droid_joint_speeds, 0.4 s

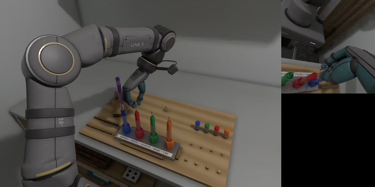R joints 142 -35 123 86 40 113 -164, 401 35 987, -3 1 -100, -79 61 3, 5, tips 13 31 104, 21 50 105, 5 47 105. Torso joints 492. Base. Camera 23 -215 1354, 69 42 -59, 46 -89 -9

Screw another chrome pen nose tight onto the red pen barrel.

[0.01, -0.10, 0.04, 0.05, 0.04, -0.07, -0.04, 1.00, 0.000, 0.000, 0.000, 0.000, 0.000, 0.000, 0.000, 0.000, 0.000, 0.000, 0.000, 0.000, 0.000]
